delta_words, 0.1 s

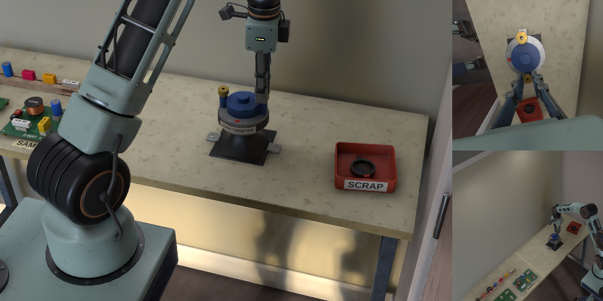R 59 783 1126, 0 100 1, 18 -1 98, 22. Base. Camera 944, -2 64 76, 100 2 0

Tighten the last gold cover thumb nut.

R right 1 near 2 cw 30 close 10 B500500500
